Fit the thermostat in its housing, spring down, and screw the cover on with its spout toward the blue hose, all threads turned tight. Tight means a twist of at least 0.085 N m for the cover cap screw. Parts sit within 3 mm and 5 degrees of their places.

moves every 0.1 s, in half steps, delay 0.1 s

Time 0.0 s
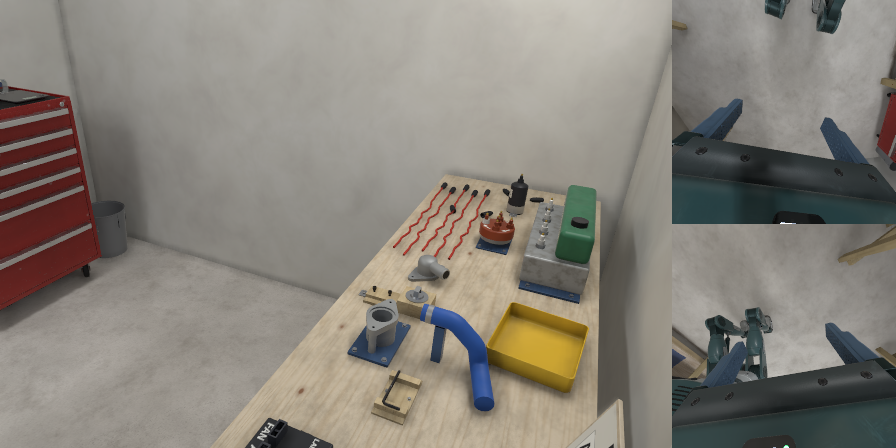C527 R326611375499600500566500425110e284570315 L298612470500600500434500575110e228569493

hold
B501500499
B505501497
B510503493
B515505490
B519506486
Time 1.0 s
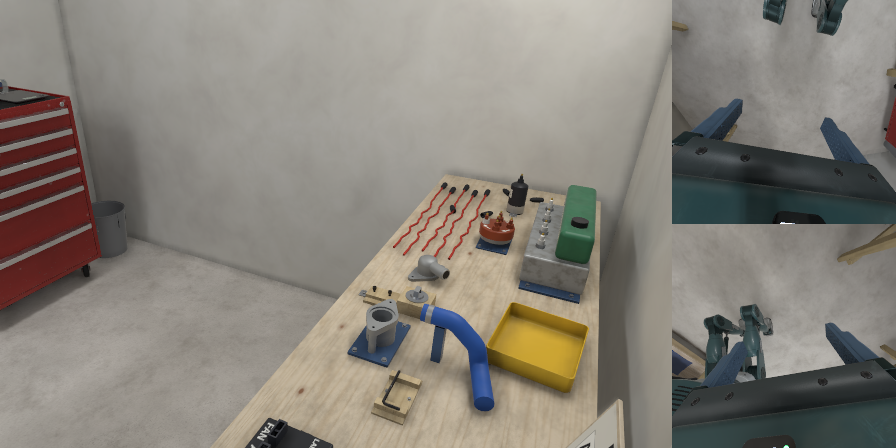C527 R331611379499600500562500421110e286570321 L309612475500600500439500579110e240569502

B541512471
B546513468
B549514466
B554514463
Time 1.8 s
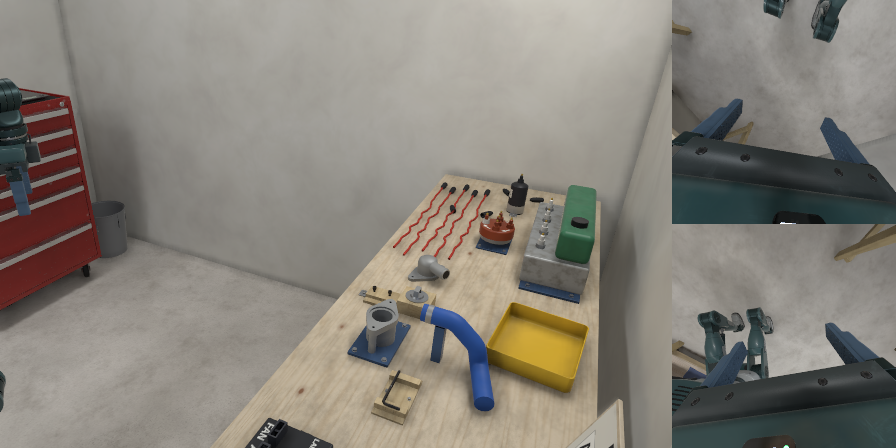C527 R351611390499600500543500410110e295570344 L350612488499600500457500590110e293569531

B567518453
B569518453
B572519451
B573519449
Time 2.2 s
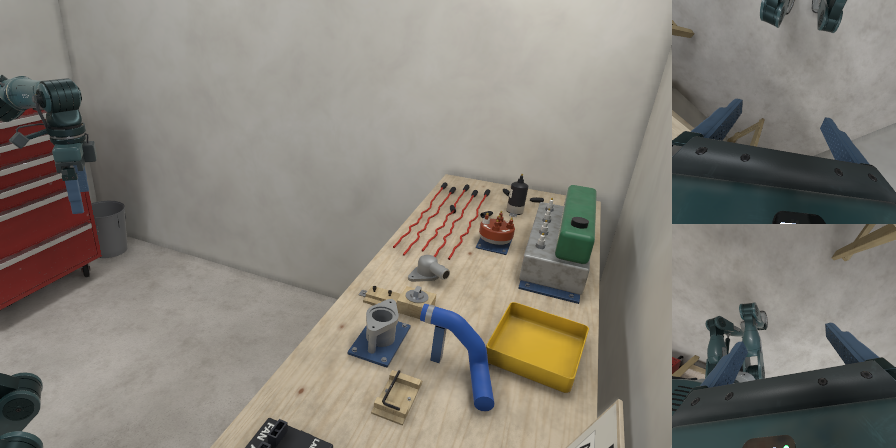C527 R363611394499600500532500405110e301570354 L374612492500600500469500595110e318569540

B573519449
B573519449
B574519448
B574519448
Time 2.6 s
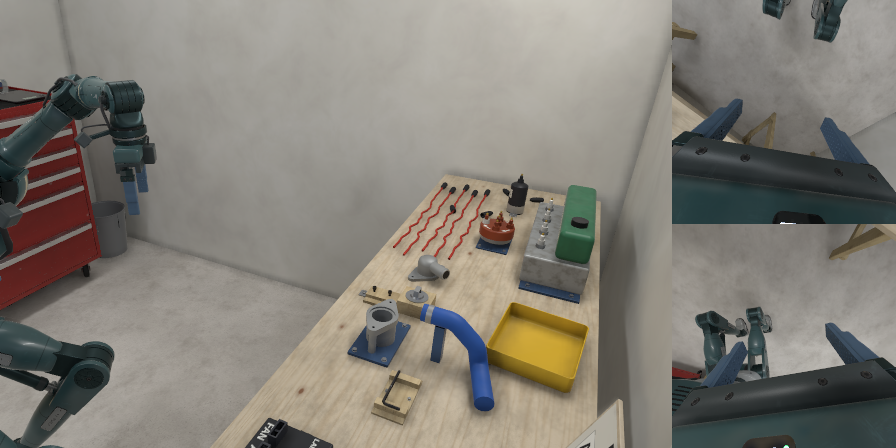C527 R381611397499600500515500401110e314570370 L408612492500600500485500599110e366569549

B574519449
B573519449
B571518450
B570518452
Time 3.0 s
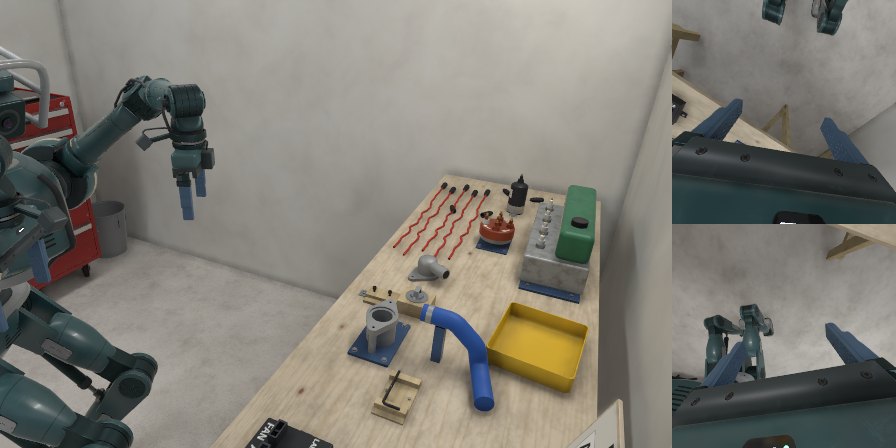C527 R395611397499600500502500400110e324570378 L435612487499600500499500600110e396569550

B569518452
B566518454
B565517455
B561517457
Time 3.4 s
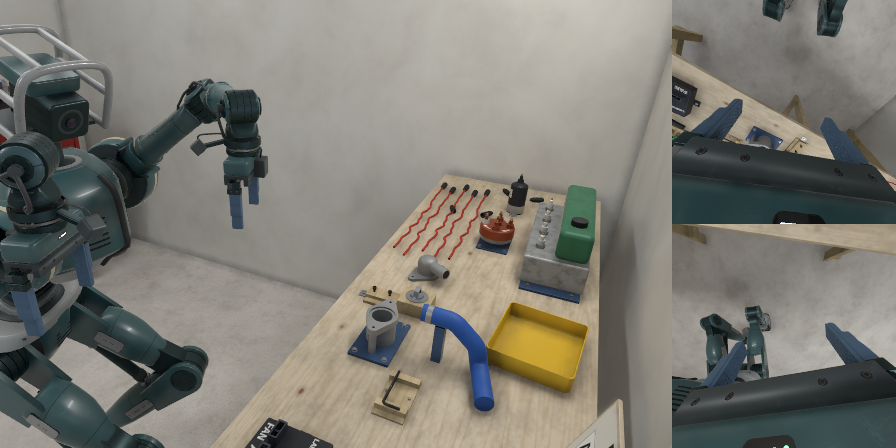C527 R411611395500600501486500401110e340570388 L465612477500600500515500599110e441569545

B558516459
B555515462
B552514464
B548513466
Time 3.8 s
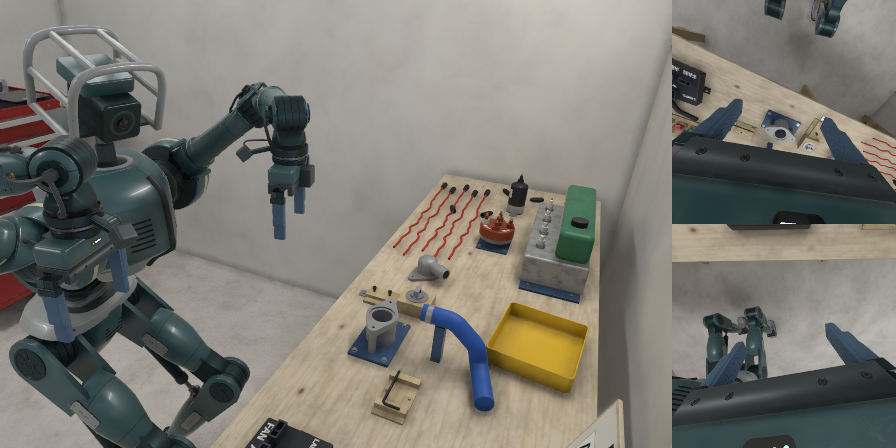C527 R422611392500600501475500403110e349570392 L485612468500600500525500597110e464569539

B544512469
B541512471
B537511474
B533509477
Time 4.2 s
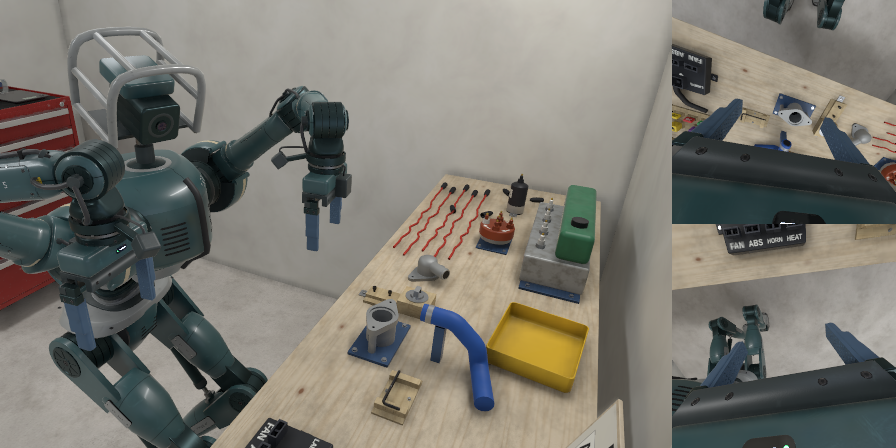C527 R432611388500600501466500406110e358570395 L501612458500600500534500594110e487569531

B527508481
B522507485
B518506487
B514504491
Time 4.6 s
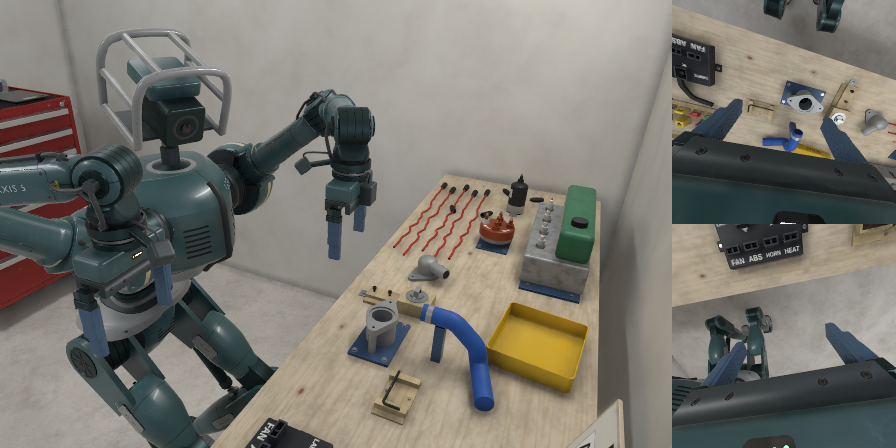C527 R437611386500600501461500408110e365570397 L511612452500600500540500592110e501569525

B509502494
hold
hold
hold
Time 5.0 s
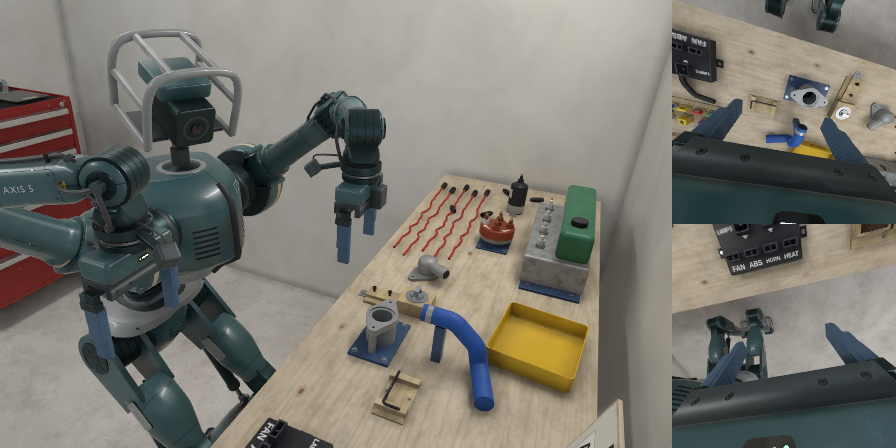C527 R439611385500600501459500409110e367570397 L514612449500600500541500591110e505569522

R502500504 L509504511500484500460
R503500508 L521510524500464500460
R505500515 L537516543500436500460
R508500521 L550524558500410500460e512488556
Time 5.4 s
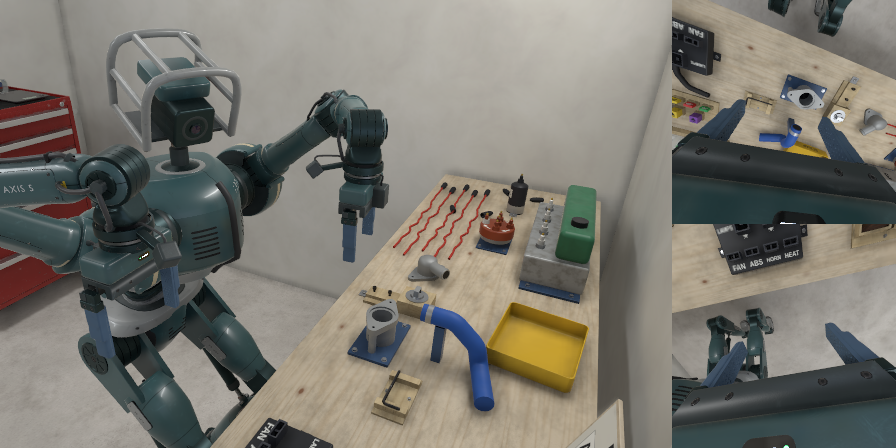C527 R439611385500600501459500409110e367570398 L516613451500600500530500595098e506569525

R512500529 L559528569500394500460e509486562
R512500535 L561528573500388500468e507488562
R514500542 L561528573500388500500e503492556
R516500546e513492501 L561528573500388500500e502492552
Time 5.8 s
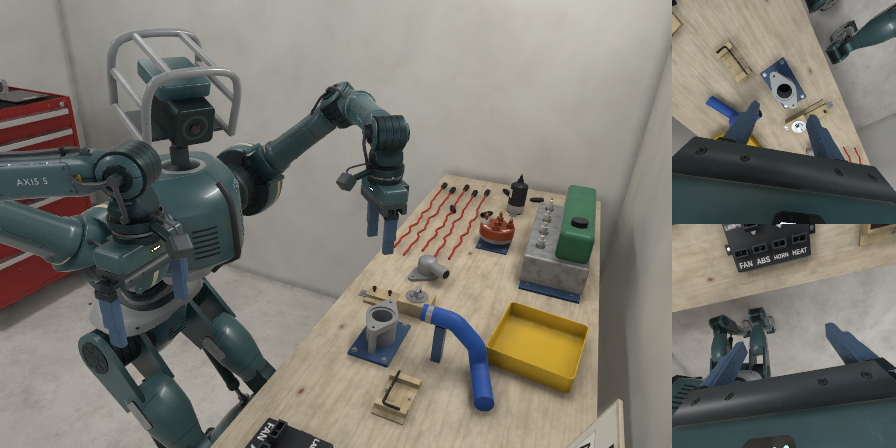C527 R442611392500600500459500409110e369567400 L529619467499600500450500586057e509566540

R517502547e516498491 L563528574500388500500e503498548
R517502547e518494495 L562528571501388499500e514512550
R519502548e520492496 L562530571501386499500e526530555
R517500547e521494492 L561532570499388499500e527536554
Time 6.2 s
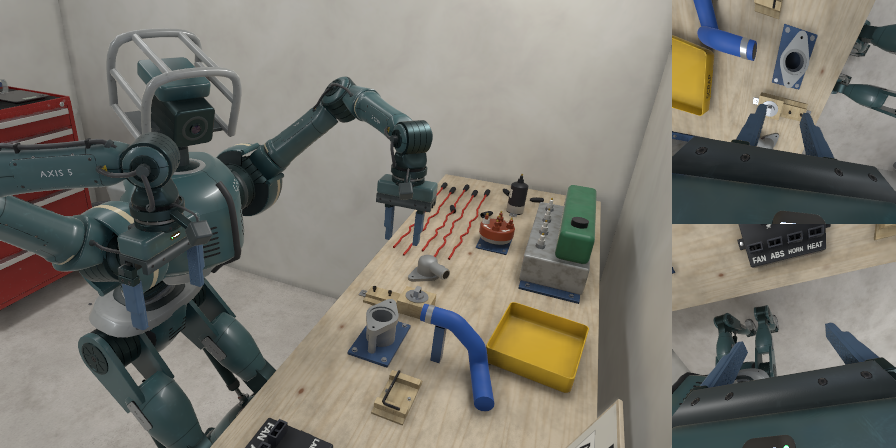C527 R445612401500600500459500409110e371566399 L541624480500600500405499531048e510567548

R515500543e522498487 L555538565499386499500e524538551
R512500538e522500487 L546548554500388500500e524538540
R510500531e518496495 L529562534500392500500e518534524
R509500524 L515572516501400499500e519536514
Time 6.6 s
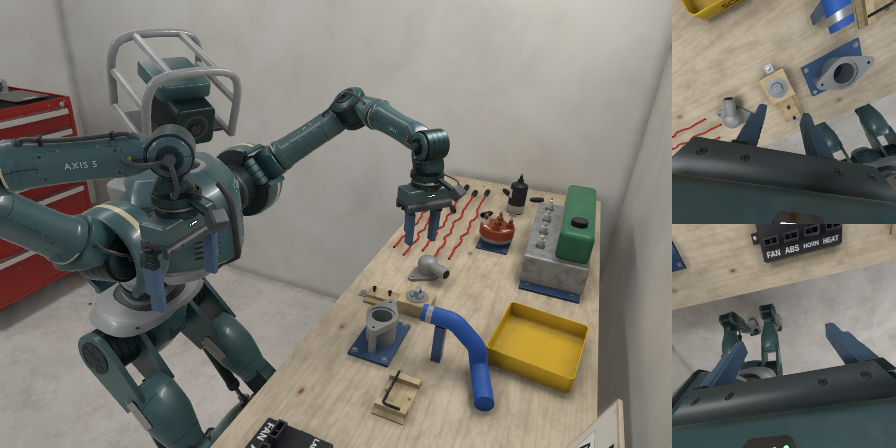C527 R449611410500600500459500409110e376565397 L553632494500600500413500451048e516575559

R507500517 L503560505501424499500e515528508
R505500510e508500494 L500540500500450500500
R502500504e506506490 L500520500500476500500
hold
